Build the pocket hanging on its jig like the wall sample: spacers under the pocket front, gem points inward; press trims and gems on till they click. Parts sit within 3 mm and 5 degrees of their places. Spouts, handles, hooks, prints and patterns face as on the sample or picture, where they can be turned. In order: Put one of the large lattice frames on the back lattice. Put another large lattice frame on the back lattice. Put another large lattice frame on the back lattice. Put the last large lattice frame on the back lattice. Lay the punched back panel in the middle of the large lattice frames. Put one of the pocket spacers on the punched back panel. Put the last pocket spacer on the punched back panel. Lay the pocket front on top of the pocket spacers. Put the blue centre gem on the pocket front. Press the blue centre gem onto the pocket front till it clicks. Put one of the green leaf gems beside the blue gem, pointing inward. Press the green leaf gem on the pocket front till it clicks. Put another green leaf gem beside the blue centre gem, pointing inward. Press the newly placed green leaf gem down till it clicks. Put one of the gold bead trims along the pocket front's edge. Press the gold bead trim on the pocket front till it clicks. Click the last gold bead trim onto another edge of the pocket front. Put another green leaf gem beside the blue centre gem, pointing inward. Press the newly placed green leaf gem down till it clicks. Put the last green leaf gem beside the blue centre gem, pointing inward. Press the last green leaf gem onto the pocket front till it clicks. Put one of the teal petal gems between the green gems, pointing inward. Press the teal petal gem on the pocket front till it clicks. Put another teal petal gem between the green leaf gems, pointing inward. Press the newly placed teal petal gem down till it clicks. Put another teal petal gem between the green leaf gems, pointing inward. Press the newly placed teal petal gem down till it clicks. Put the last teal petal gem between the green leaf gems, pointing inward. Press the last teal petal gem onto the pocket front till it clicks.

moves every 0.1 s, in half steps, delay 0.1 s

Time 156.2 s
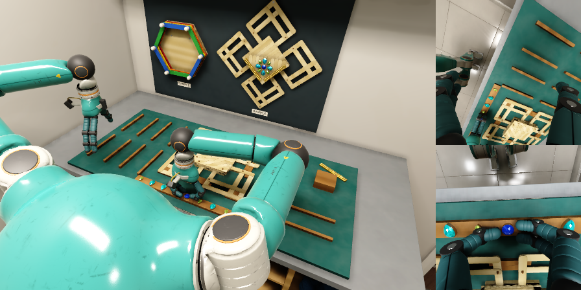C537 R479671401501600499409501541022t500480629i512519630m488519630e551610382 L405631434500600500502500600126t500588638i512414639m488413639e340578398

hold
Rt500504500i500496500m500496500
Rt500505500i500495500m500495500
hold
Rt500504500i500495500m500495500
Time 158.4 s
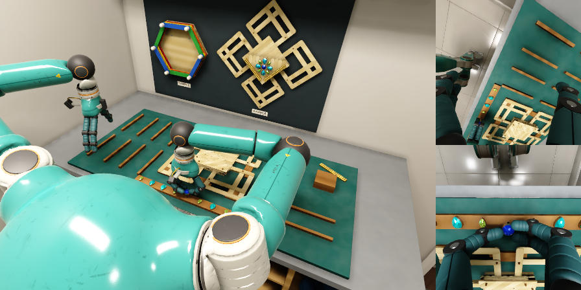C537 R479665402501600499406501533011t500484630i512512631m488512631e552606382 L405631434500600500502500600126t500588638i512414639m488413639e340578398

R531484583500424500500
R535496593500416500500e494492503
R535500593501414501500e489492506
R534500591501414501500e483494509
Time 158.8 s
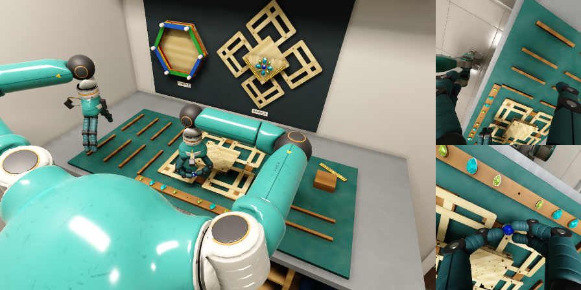C537 R485660417500600498402500481011t500484630i512512631m488512631e551603382 L405631434500600500502500600126t500588638i512414639m488413639e340578398

R535500593503414500500
R537498597503416500500
R537500597503424500500
R531510580501444499500
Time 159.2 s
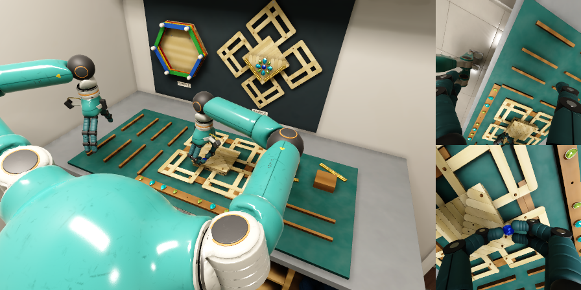C537 R493660437500600498432498427011t500484630i512512631m488512631e546602385 L405631434500600500502500600126t500588638i512414639m488413639e340578398

R523522559501464499500
R512526534503480500500
R504524513
hold
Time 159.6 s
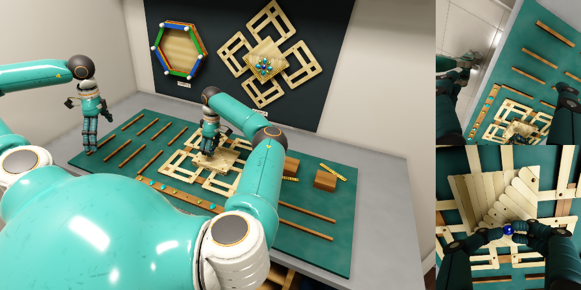C537 R498663450500600497456498410011t500484630i512512631m488512631e538604388 L405631434500600500502500600126t500588638i512414639m488413639e340578398

R500504500
hold
hold
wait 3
R500502500501500499500
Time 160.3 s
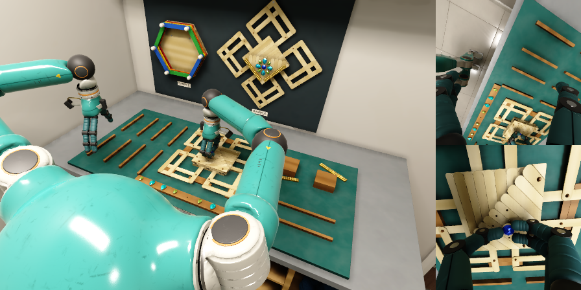C537 R498665451500600498457499410011t500484630i512512631m488512631e538605388 L405631434500600500502500600126t500588638i512414639m488413639e340578398

R500502500501498499500
R500504500
hold
R500504500
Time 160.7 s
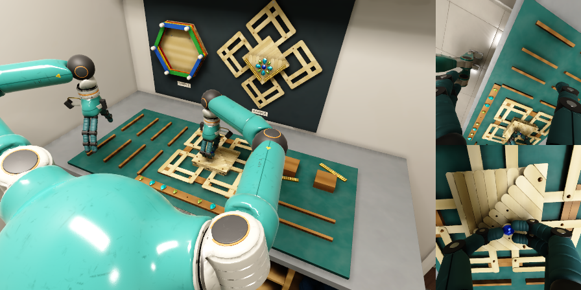C537 R498666451501600499458500409011t500484630i512512631m488512631e538605388 L405631434500600500502500600126t500588638i512414639m488413639e340578398

hold
R500502500
R500502500
R500504500
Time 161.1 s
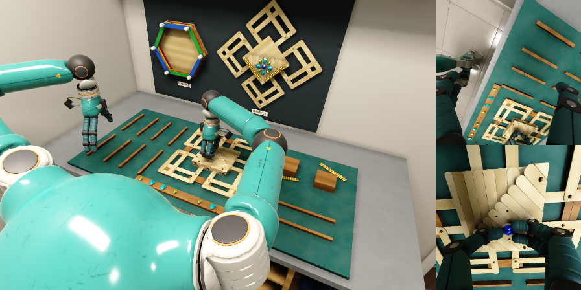C537 R498666451501600499458500409011t500484630i512512631m488512631e538606388 L405631434500600500502500600126t500588638i512414639m488413639e340578398

R500504500
R500504500
R500504500
R500506500
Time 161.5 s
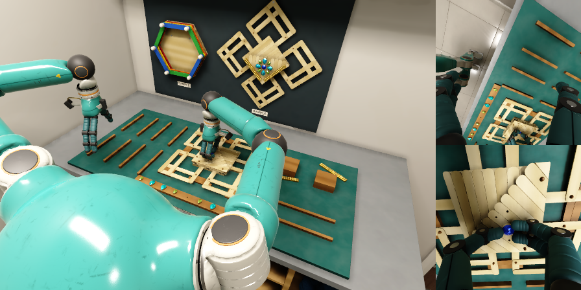C537 R498667451501600499458500409011t500484630i512512631m488512631e538606388 L405631434500600500502500600126t500588638i512414639m488413639e340578398

R500506500
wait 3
Rt500501500i500499500m500499500
Rt500499500i500501500m500501500
Rt500498500i500503500m500503500
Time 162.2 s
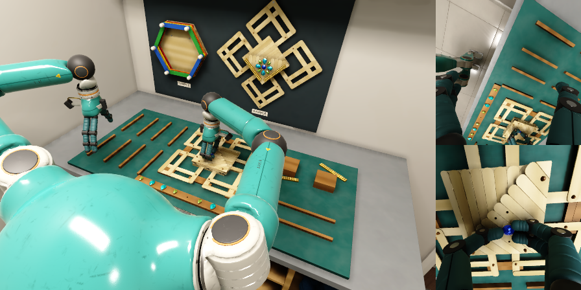C537 R498668451501600499458500409011t500484630i512512631m488512631e538607388 L405631434500600500502500600126t500588638i512414639m488413639e340578398

Rt500497500
Rt500499500i500503500m500503500
hold
hold
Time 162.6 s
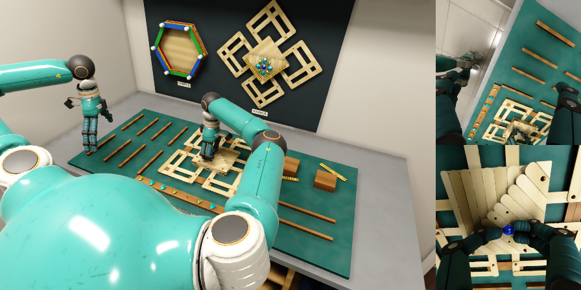C537 R498668451501600499458500409016t500482630i512515631m488515631e538607388 L405631434500600500502500600126t500588638i512414639m488413639e340578398

Rt500501500
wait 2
R500498500
R500494500
R499490499499498499500
R499488496497498500500
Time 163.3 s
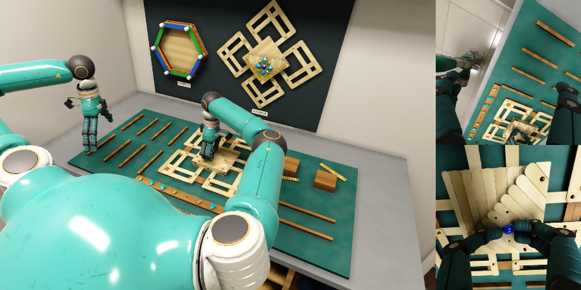C537 R498667451501600499458499409016t500483630i512516631m488516631e538606388 L405631434500600500502500600126t500588638i512414639m488413639e340578398

R499490496494500503500
R497492494494500503500
R494496492493500504500
R494498492490500504500
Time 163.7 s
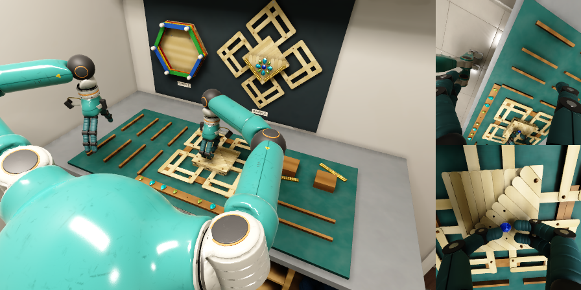C537 R498665449500600495459495409016t500483630i512516631m488516631e537606388 L405631434500600500502500600126t500588638i512414639m488413639e340578398

R497500492490500504500
R496502490492500503500
R494504492492500503500
R497506494494500503500
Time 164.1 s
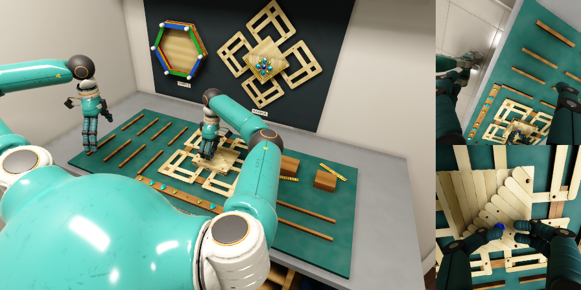C537 R497665447497599488459488410016t500483630i512516631m488516631e536606389 L405631434500600500502500600126t500588638i512414639m488413639e340578398

R500510497
R503514500e500500500
R500518500t500499501
R500518500t500498502
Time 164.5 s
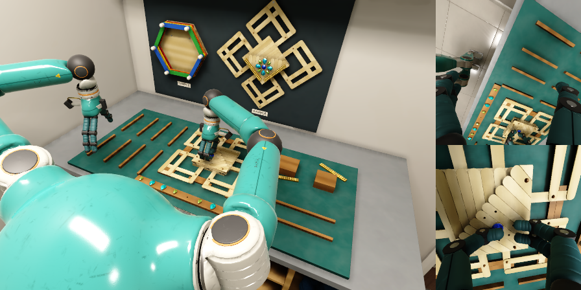C537 R496666447496599487459486410014t500485628i512516631m488516631e535606389 L405631433500600500502500600126t500588638i512414639m488413639e340578398

R500522500t500497503
R500526497t500496504
R500528497t500495506
R499532496t500494507
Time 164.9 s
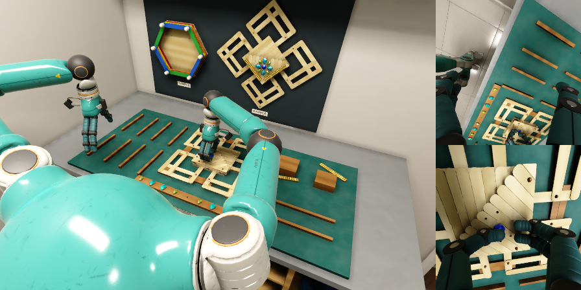C537 R497667447496599488459487410012t500487624i512516631m488516631e535607389 L405631433500600500502500600126t500588638i512414639m488413639e340578398

R499536496t500492509
R500538494t500491510
R500500503500500500500t500489512
Rt500488513
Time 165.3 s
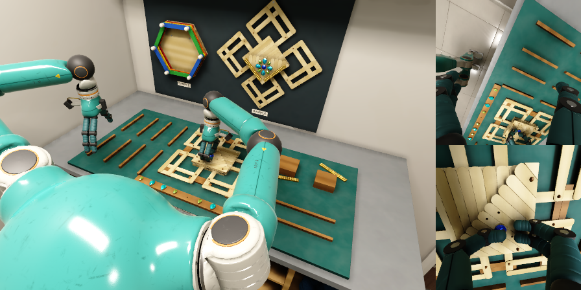C537 R497668448496599489459488410011t500488623i512516631m488516631e535607389 L405631433500600500502500600126t500588638i512414639m488413639e340578398

R501506501t500488511
Rt500488508
hold
hold
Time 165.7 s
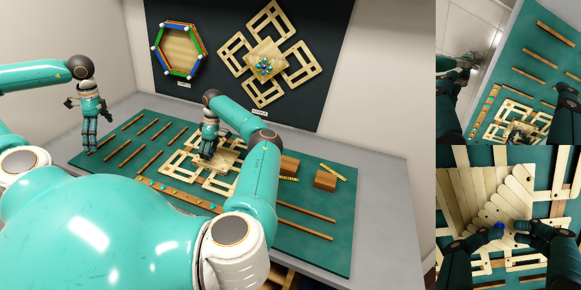C537 R496666448496599490459489409014t500484630i512516631m488516631e535606389 L405631433500600500502500600126t500588638i512414639m488413639e340578398

R503504503497500500500
R501494499497504500500m500499500
R493480487499520499500
R483472469501538499500t500494503
R465478447501556499500t500503498
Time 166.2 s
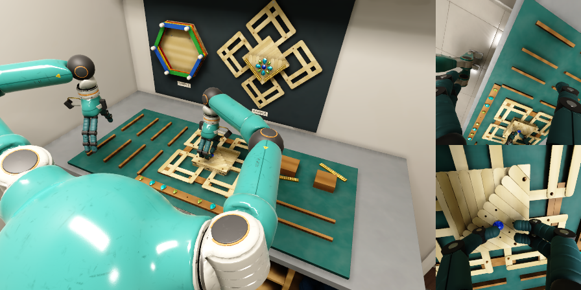C537 R496664447496599489453488412023t500476636i512516631m488516631e536605388 L405631434500600500502500600126t500588638i512414639m488413639e340578398

R455492429503572497500t500508494e545496482
R451498424501582496500t500509494 L500502500
R452500426500586494500
R451502424498588493500
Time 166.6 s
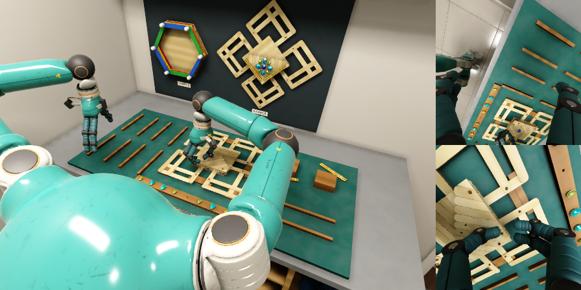C537 R487660433495600495417493445018t500481632i512516631m488515631e545604385 L405631434500600500502500600126t500588638i512414639m488413639e340578398

R451502424498588493500t500501499
R449500423498584493500e490494504
R448502422497578494500e480494509
R454514433496562496500e477504509
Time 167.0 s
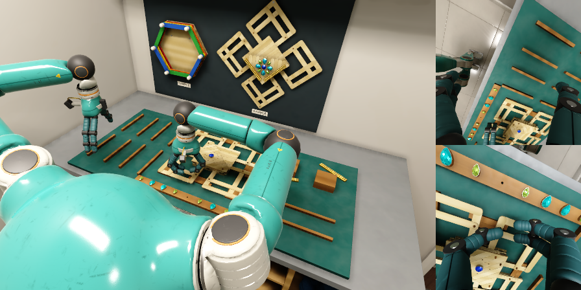C537 R476660417499600498400499506015t500484630i512516631m488515631e545604385 L405631434500600500502500600126t500588638i512414639m488413639e340578398

R465526450497542497500
R481528471499522499500
R494526489
R499516499
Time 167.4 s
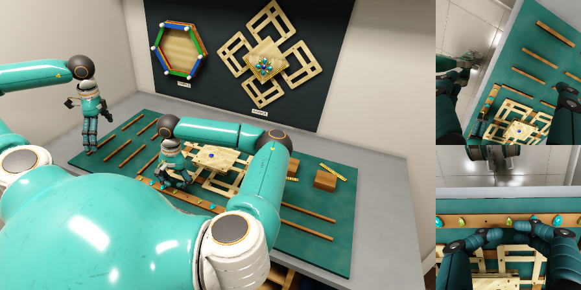C537 R469664405501600498408502539015t500484630i512516631m488515631e541606387 L405631434500600500502500600126t500588638i512414639m488413639e340578398

hold
hold
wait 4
R501506501
R500512503
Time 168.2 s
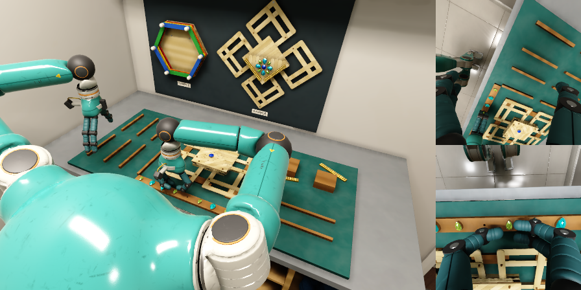C537 R469666405500600497408501539015t500484630i512516631m488515631e541607387 L405631434500600500502500600126t500588638i512414639m488413639e340578398

R499518501503500500500
R499520501
R500518500
R500514500
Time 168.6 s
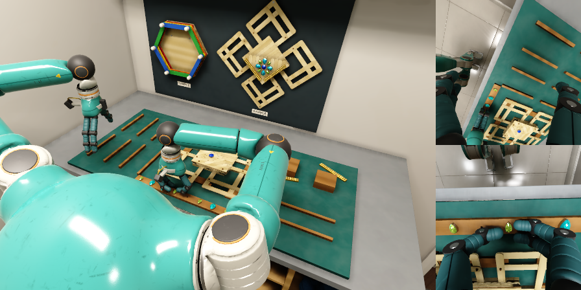C537 R468670406500600499408501539015t500484630i512516631m488515631e541609387 L405631434500600500502500600126t500588638i512414639m488413639e340578398

hold
hold
Rt500504500i500495500m500495500
Rt500505500
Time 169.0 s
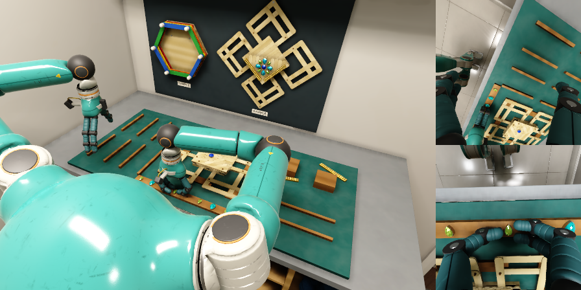C537 R468672406500600499408501539015t500484630i512516631m488515631e541610386 L405631434500600500502500600126t500588638i512414639m488413639e340578398

Ri500495500m500494500
Rt500504500i500494500m500494500
Rt500503500i500495500m500494500
Rt500498500i500494500m500499499
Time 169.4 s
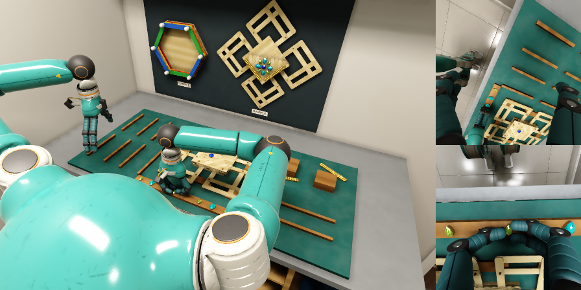C537 R468671406500600499408501539005t500488630i512510631m488510631e541610387 L405631434500600500502500600126t500588638i512414639m488413639e340578398

Rt500501499i500499499m500498498
Rt500502498i500499498
hold
hold
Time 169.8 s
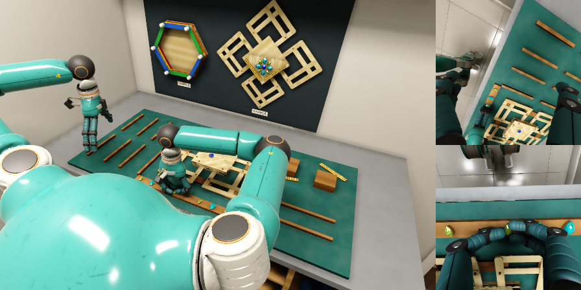C537 R468671406500600499408501539004t500487630i512509631m488509631e541610387 L405631434500600500502500600126t500588638i512414639m488413639e340578398

R500496500
R500488500500502500500
R500478500500506500500
R500472500500514500500
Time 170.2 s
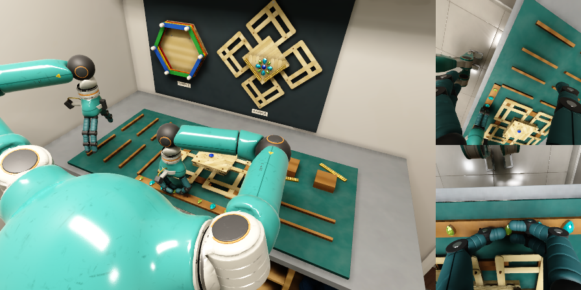C537 R468670406500600499408501539004t500488630i512509631m488509631e541609387 L405631434500600500502500600126t500588638i512414639m488413639e340578398

R501464501500532500500
R503458503500552500500
R510464515500570500500
R519476527500580500500
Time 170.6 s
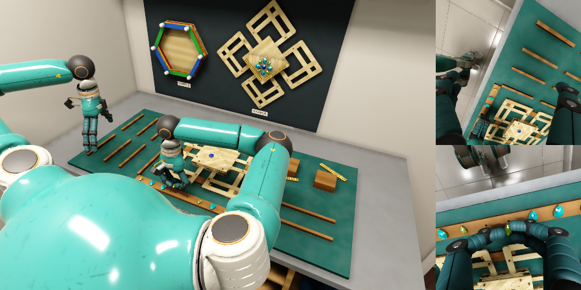C537 R469663406500600499420501560004t500488630i512509631m488509631e541606387 L405631434500600500502500600126t500588638i512414639m488413639e340578398

R525488535501586501500e513488496
R527496538501588501500
R529500539500588500500
R527500538500588500500
